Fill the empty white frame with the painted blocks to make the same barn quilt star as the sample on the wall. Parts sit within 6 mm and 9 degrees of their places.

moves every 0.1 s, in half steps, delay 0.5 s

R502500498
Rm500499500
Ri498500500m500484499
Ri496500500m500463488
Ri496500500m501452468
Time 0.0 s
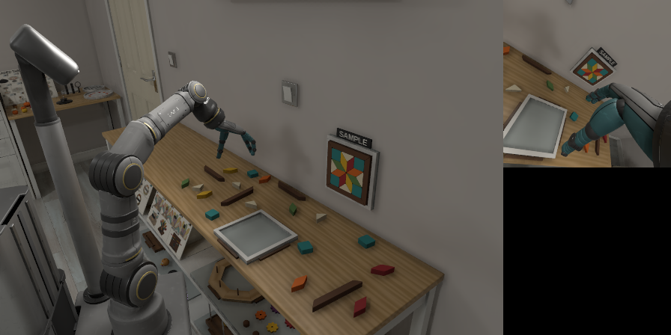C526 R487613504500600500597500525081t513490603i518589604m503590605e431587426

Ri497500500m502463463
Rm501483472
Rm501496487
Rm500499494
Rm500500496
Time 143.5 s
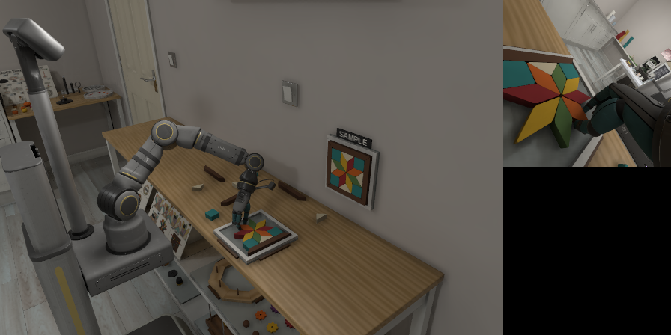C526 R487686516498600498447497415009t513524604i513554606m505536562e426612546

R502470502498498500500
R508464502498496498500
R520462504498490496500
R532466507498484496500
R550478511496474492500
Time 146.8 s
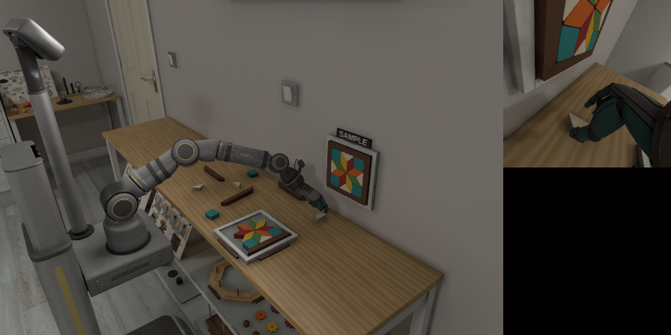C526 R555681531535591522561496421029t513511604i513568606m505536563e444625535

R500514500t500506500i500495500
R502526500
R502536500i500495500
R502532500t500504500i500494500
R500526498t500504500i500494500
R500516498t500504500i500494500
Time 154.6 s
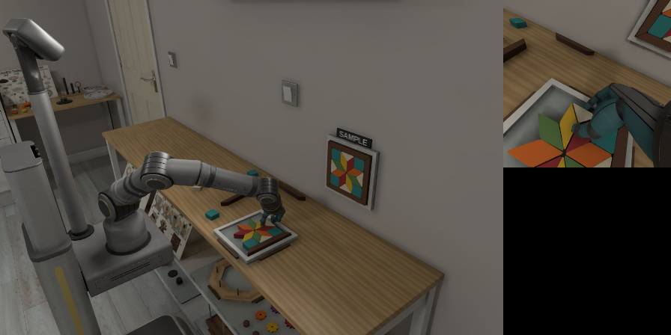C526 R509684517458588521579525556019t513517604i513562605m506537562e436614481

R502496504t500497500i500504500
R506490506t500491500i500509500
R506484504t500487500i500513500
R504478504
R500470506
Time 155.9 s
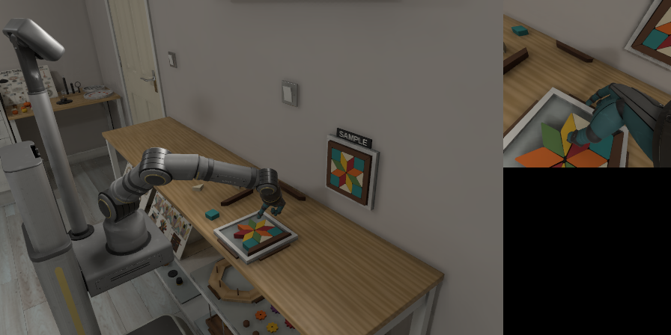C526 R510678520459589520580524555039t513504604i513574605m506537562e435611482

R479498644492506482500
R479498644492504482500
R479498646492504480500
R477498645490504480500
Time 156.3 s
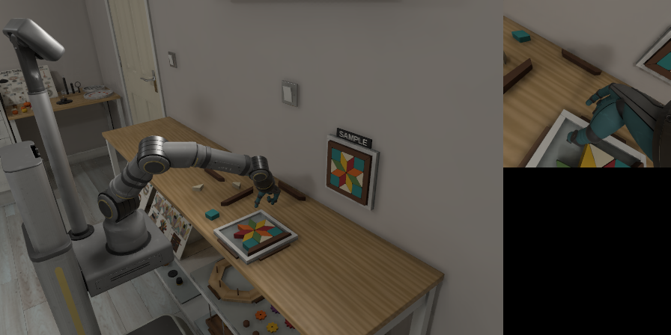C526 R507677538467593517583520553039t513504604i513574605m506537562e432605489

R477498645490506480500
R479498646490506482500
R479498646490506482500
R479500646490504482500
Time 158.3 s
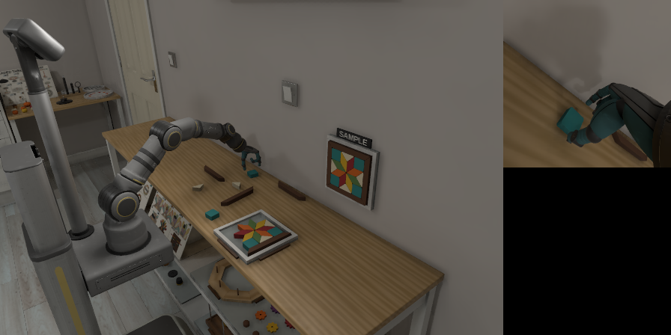C526 R495681621503600501590496542039t513504604i513574605m506537562e426613545

R500498498
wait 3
R502512498t500503500i500496500
R502526498t500505500i500494500
R502536498498498500500t500505500i500494500
R502534498t500504500i500494500
R502524498t500504500i500495500
R502516498t500504500i500495500
Rt500504500i500495500
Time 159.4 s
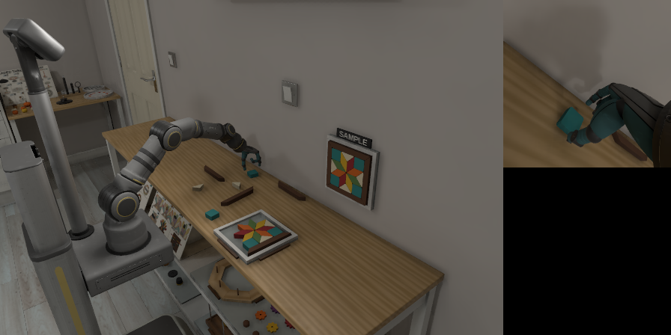C526 R495681621503600502590496542038t513504604i513574605m506537562e426613545

Rt500504500i500496500
Rt500504500i500496500
Rt500501500i500499500
Rt500505499i500495499m500500498
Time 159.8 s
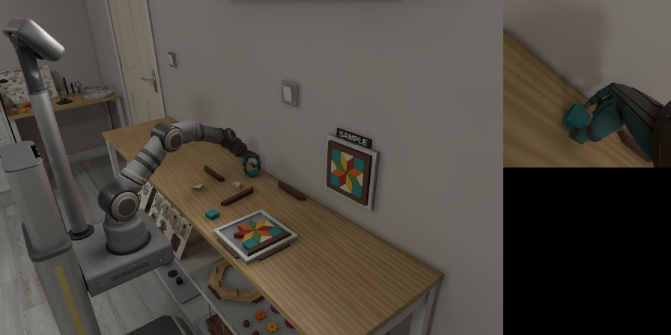C526 R495687621503600501590497543029t513510604i513566605m506537562e427614547

Rt500506499m500500497
Rt500507499i500494499
Ri501494499m500500497
R500494500m500500497
R500486500
R500474496m500500497
R502466490
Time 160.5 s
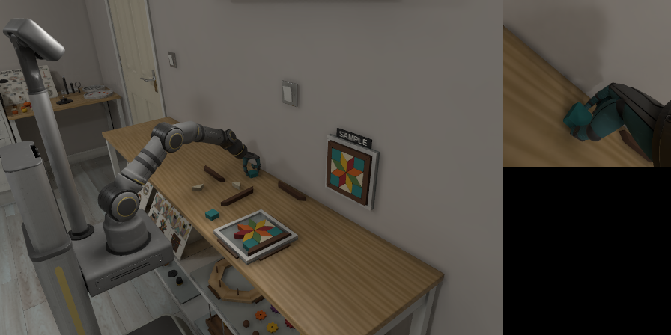C526 R495688621504600501590497543023t513514604i512562605m506537560e427615547

R503460474
R505458456500498500500
R506460428500496500500
R508466402500494500500
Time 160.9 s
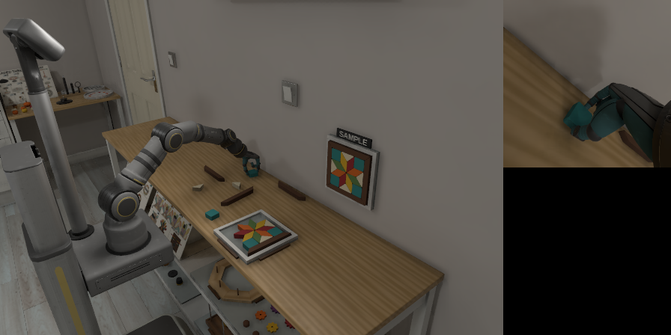C526 R495687621504600501590497543023t513514604i513562605m506537557e427615547

R511476380500494500500
R511486366500492502500
R513494358500492502500
R513498356500492502500
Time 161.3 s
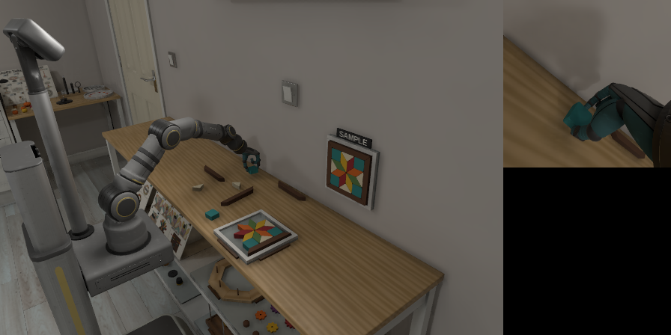C526 R495680616504600501590496544023t513514604i513562605m506537555e426611544

R513500354500492500500
R513500354500492500500
R513500354500492500500
R513500356500492502500
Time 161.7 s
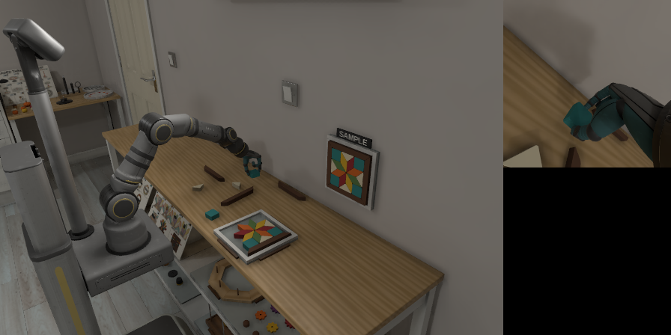C526 R497677597504600501588496547023t513514604i513562605m506537555e423601532

R513500356500492502500e490494406
R513498354498492502500e490500402
R513498358498492500500e490506404
R513498366500492500500e488512412
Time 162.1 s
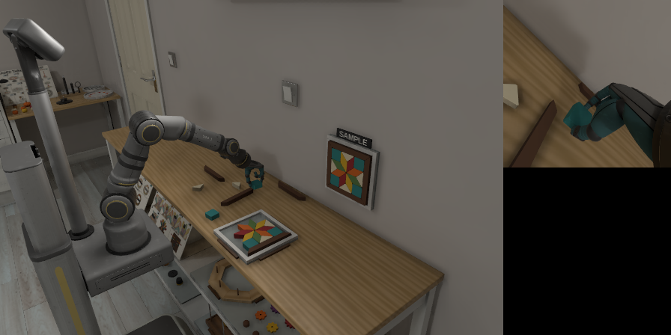C526 R500677573504600502586496551023t512514604i513562605m506537555e421595517

R511502388e490514426
R508506416500496500500
R505512448
R503516474
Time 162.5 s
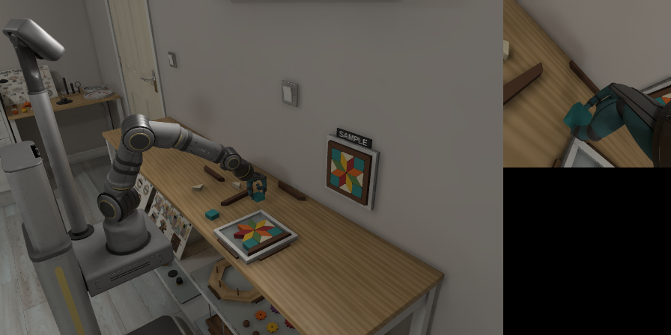C526 R502677549503600502583496555023t512514604i513562605m506537555e419593502

R502516490
hold
hold
hold
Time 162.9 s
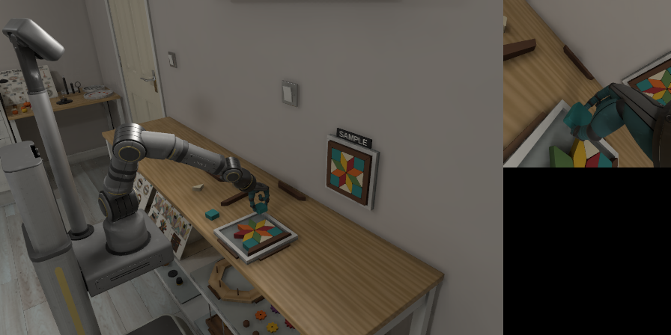C526 R504677531504600502581496558023t512514604i513562605m506537555e417595489

hold
hold
hold
hold
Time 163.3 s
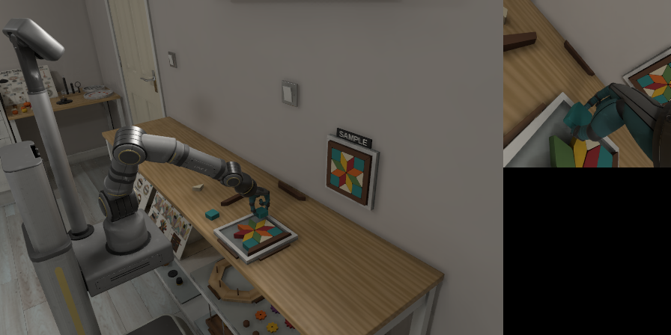C526 R504679529504600502581496558023t512514604i513562605m506537555e418597487

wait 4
R500502502
hold
hold
Rt501506499
hold
hold
R502510500498500502500
R502522500496500504500
R502528500
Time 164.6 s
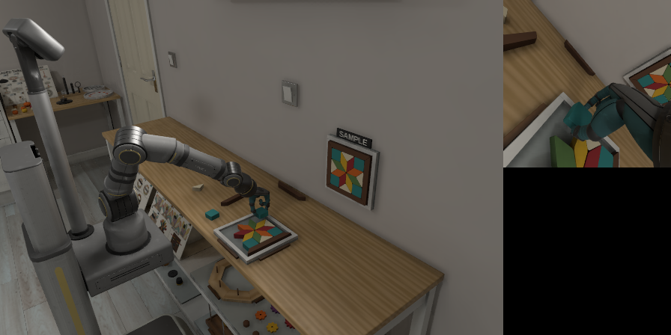C526 R504680529504600502581496558023t513514604i513562605m506537555e418597487

R502526500
R502520498
R504514498
hold
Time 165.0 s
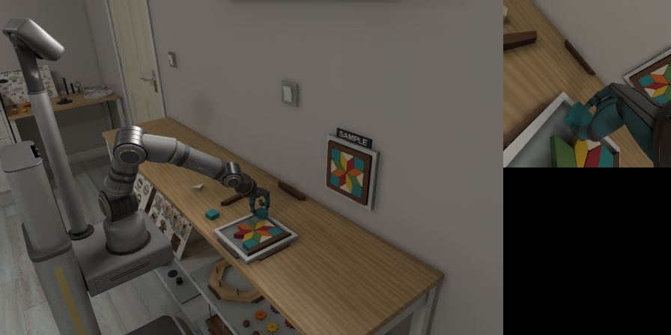C526 R504680529503600501581497558023t513514604i513562605m506537555e418597487

R502502498
hold
hold
hold
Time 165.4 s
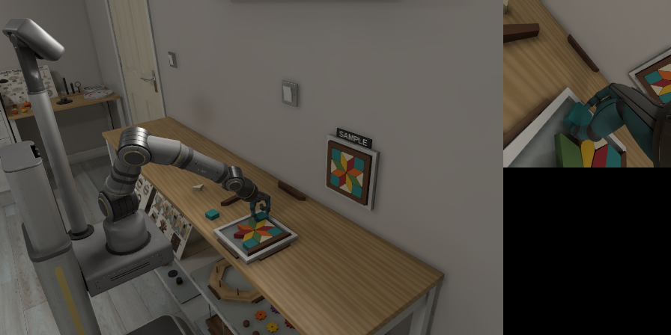C526 R504685529502600500581498558023t513514604i513562605m506537555e421598487

Rt500504500i500495500
R502502500t500501500i500498500
R502500500498500504500t500499500i500501500
R502500502494500508500t500499500
R502496504490500516500t500498500i500502500
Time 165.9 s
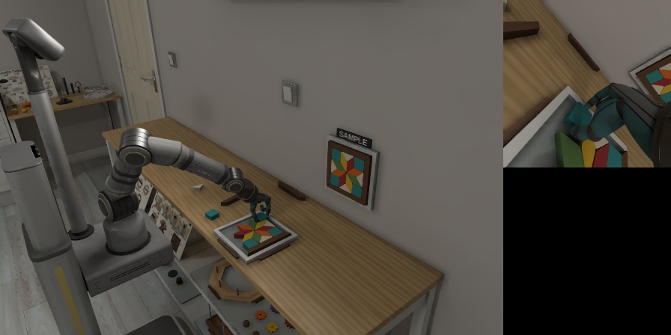C526 R504685529502600500581498558023t513514604i513562605m506537555e421598487

R502492504486500520500t500498500i500502500
R502492504485500522500i500503500
R500492500486500520500
R492496496490500514500t500501500i500502500m500500503
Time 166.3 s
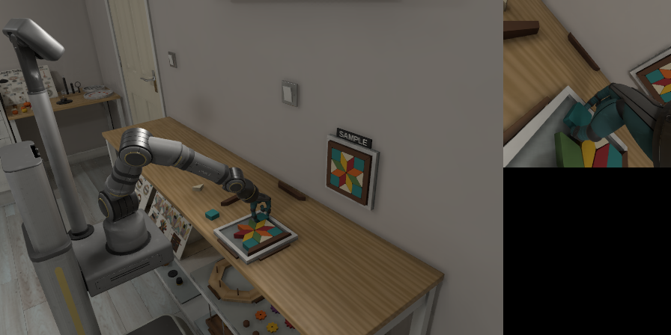C526 R505685528501600499581499558025t513512604i513562605m506537555e422598487

R486498490i500502500m500500505
R480500488m500500505
R480500486m500500504
R484500490
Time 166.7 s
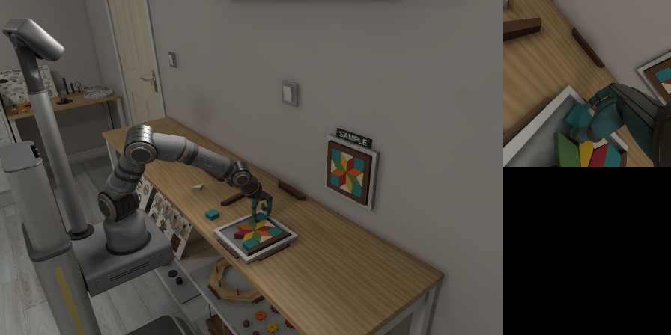C526 R504684529491599492581512558028t513511604i513565605m506537555e424598492

Rt500499500
hold
R500500500
hold
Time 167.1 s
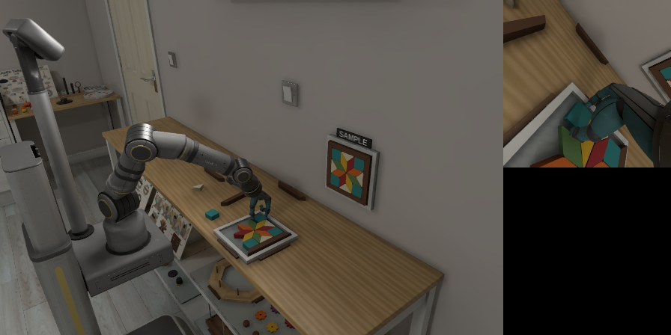C526 R502684527486598488580518557028t513512604i513567605m506537560e424598493

hold
R504496502t500505500i500495500m499500501
R506492504
R506484504t500505500i500495500
R504478504t500504500i500496500
R504468506t500504500
R508464510i500496500
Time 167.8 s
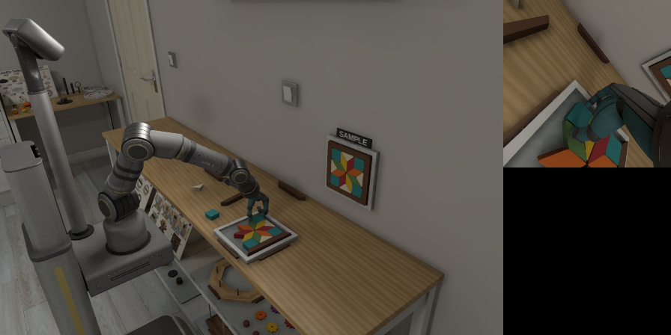C526 R500684526486598488580518557029t513511604i513567605m506537561e422597493

R515470524502502498500t500501500i500498500
R525482543504502496500t500501500i500498500
R540492567506502494500t500506499i500494499m500500498
R552496585506502492500t500501500i499500500m501500500
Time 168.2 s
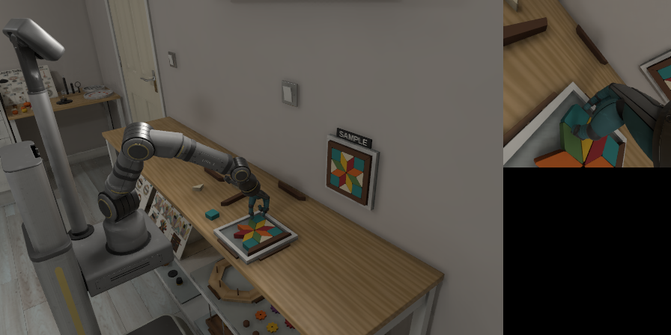C526 R501682527486598488580518557021t513516604i513562605m505536562e422596493

R560498599506502490500i500501500m500500501
R563500608506502488500
R565500612508502488500
R567500614508502488500t500499500
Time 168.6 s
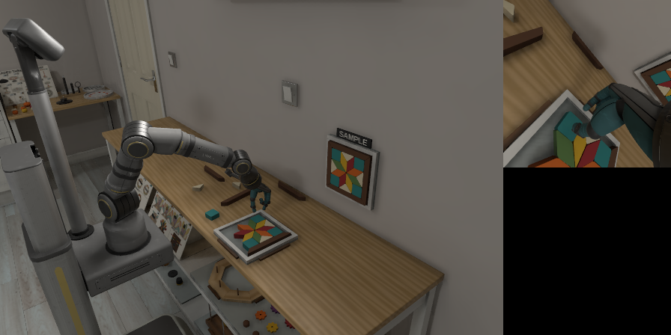C526 R503677530487599489580517557017t513518604i513560605m505536562e422596495

R567500612508502488500
R567500612508502488500
R564500606508502488500
R558502595506502488500
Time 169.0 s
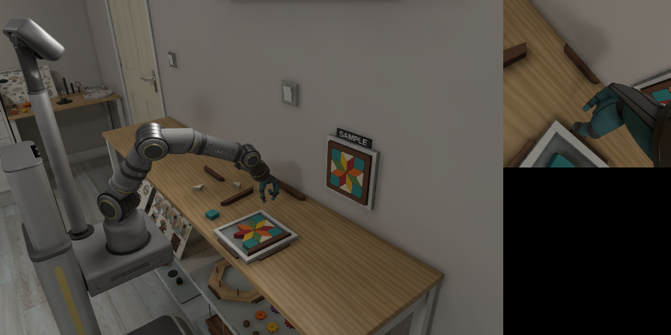C526 R512677545491599493582511557015t513520604i513559605m505536562e430600500

R544508573506502490500
R533516553
R519518528
R510518512
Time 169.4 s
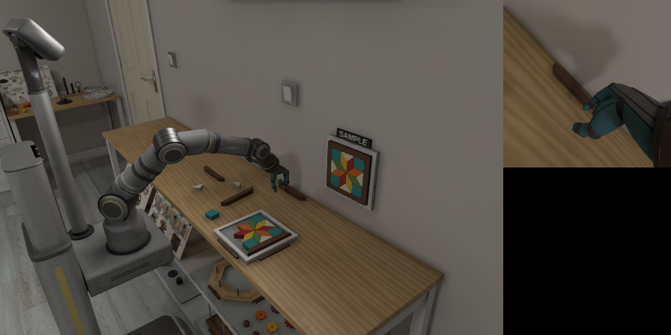C526 R523677564497600498583504556016t513519604i513559605m505536563e439608510

R502512502
R500508498
hold
hold
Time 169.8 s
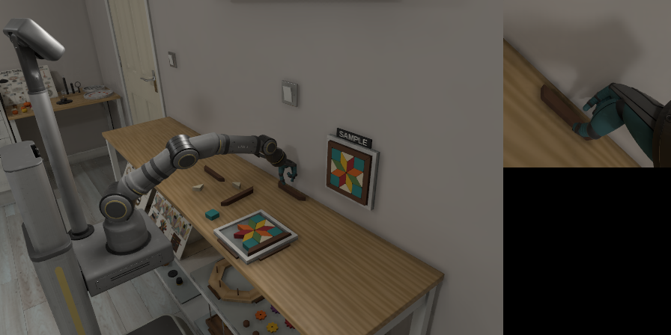C526 R531678578502600501583498555016t513519604i513559605m505536563e445618520

hold
hold
hold
R502512500500500498500
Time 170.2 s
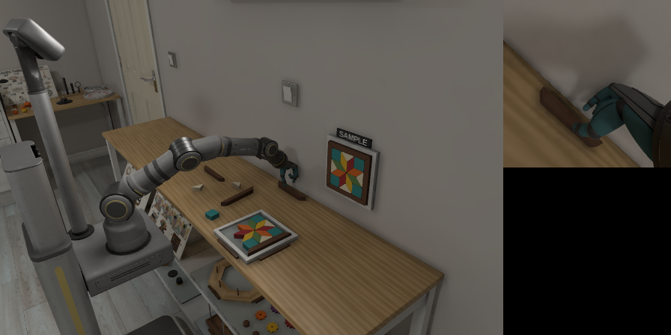C526 R532680580502600501583497555016t513519604i513559605m505536563e446620521

R502522500500498498500
R502534500
R500532498
R500526498
R500518498
R500510500
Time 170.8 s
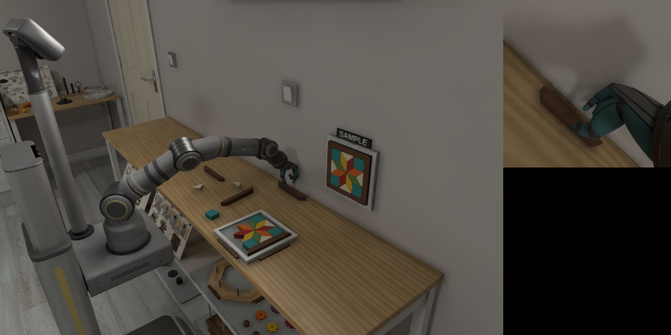C526 R533681580503600502583497555016t513519604i513559605m505536563e446620521

hold
hold
hold
Rt500502500i500498500
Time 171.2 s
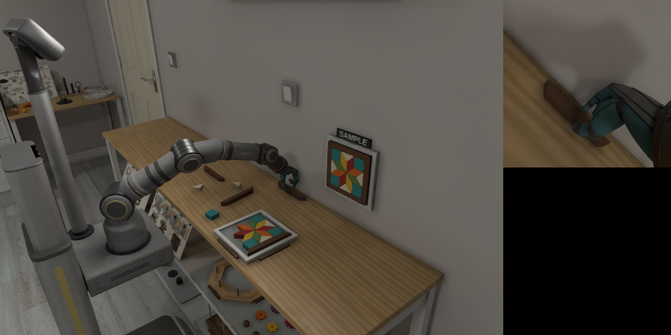C526 R533686580503600501583496556016t513519604i513559605m505536563e447621521

Rt500505500i500496500
Ri500496500
Rt500504500i500496500
Rt500503500i500496500
Rt500503500i500496500
Rt500503500i500495500
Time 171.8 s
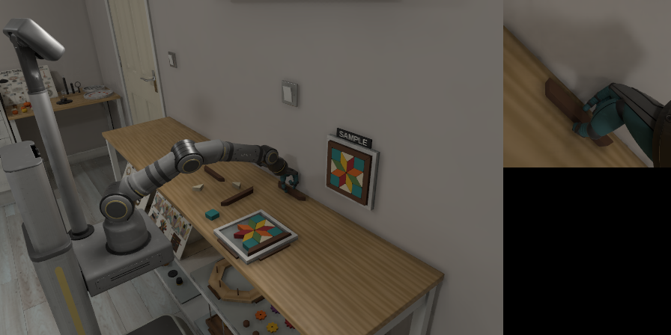C526 R533688580503600502583496556016t513519604i513559605m505536563e447622521

Rt500502499i500497499m500500499
Rt501506498i501493498m500500498
Rt500507498i501493497m500500497
Rt501509498i501492498
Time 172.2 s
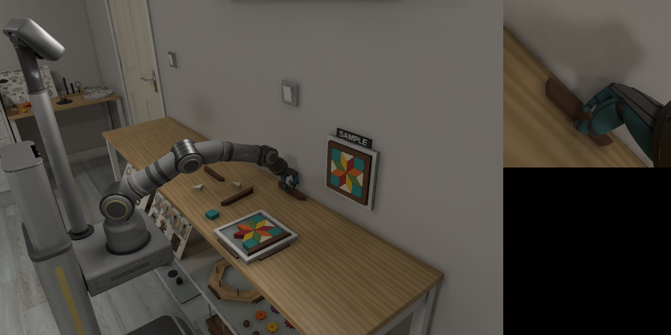C526 R533687580503600502583496556009t513524604i513555605m505536563e447622521

Ri501493498m500500497
hold
Rm500500497
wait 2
R500490500t500507498m500500497
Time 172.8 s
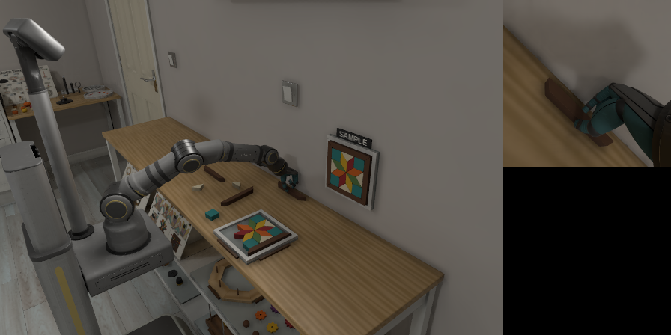C526 R533688580503600502583496556007t513525604i513552605m505537560e447622521

R500480498
R498468494
R496462488m500501498
R491460472
R485458452
R478464425e475450437
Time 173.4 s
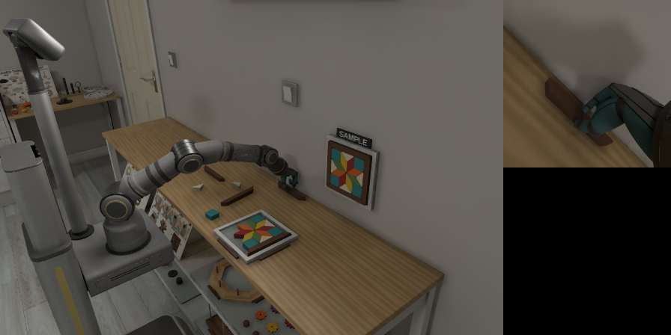C526 R533687580503600501583496556007t513526604i513553605m505537556e447622521

R470472405500498500500e468448423
R465484389
R461492381
R461496377500498502500
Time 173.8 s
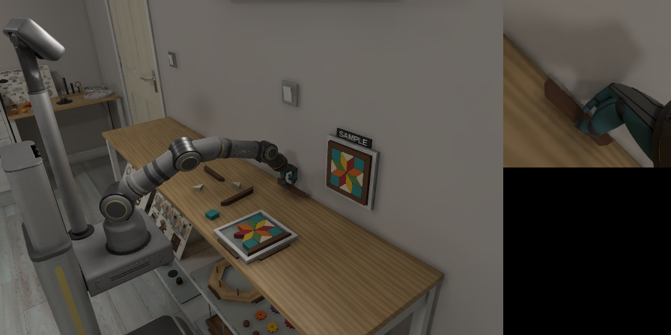C526 R532682578503600502583496556007t513525604i513553605m505538553e446619520

R461498375
R461500375500496502500
R461500377
R463500383
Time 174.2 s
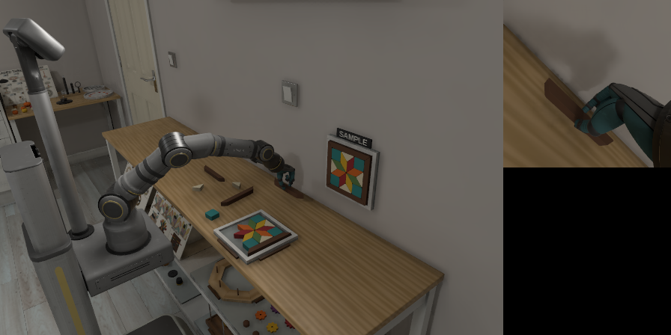C526 R528677564504600502583496556007t513525604i513553605m505538553e441610509

R466500395
R474504417
R481508442
R491512468500498500500
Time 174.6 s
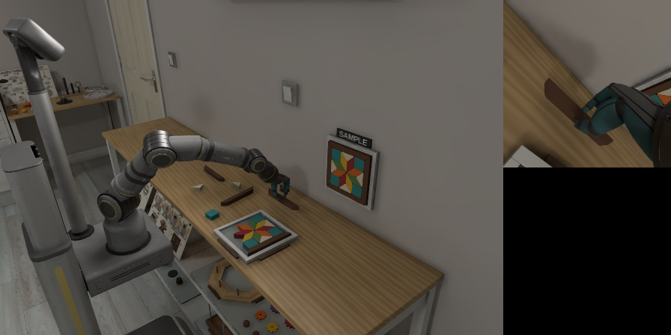C526 R522676543504600502582496557007t513525604i513553605m505538553e433604495

R496514486
R500512496
R500508500
hold
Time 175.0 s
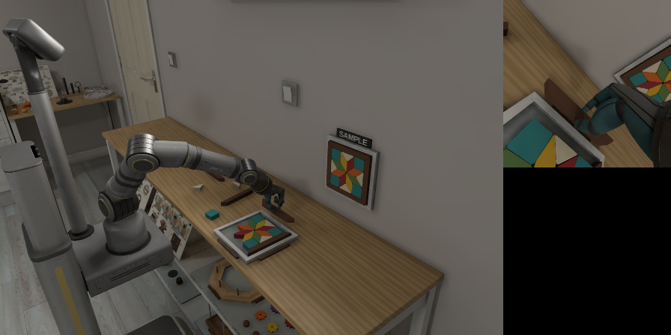C526 R516677525504600502581496558007t513525604i513553605m505538553e426602485

hold
hold
hold
Rt502508498
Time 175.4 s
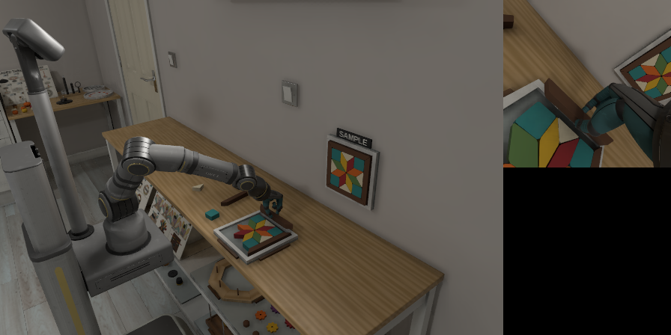C526 R515679521504600502581496559007t513525604i513553605m505538553e425603482

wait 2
R502502500500502504500
R502506502498504506500
R502512502498504506500
R502514502
